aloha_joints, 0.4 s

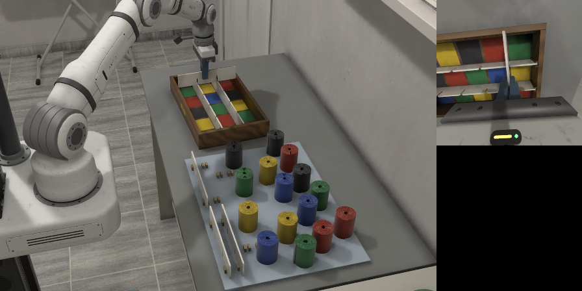R joints -49 62 58 0 60 46, 521 538 868, 0 0 -100, -6 100 0, 3. Torso joints 521. Base. Camera 178 -1071 1804, 19 78 -60, 97 -24 -1
[-0.862, 1.081, 1.021, 0.003, 1.043, 0.800, 0.03, 0.521, 0.000, 0.000, 0.000]

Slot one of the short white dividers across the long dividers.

[-0.862, 1.120, 1.016, 0.003, 1.008, 0.800, 0.00, 0.521, 0.000, 0.000, 0.000]
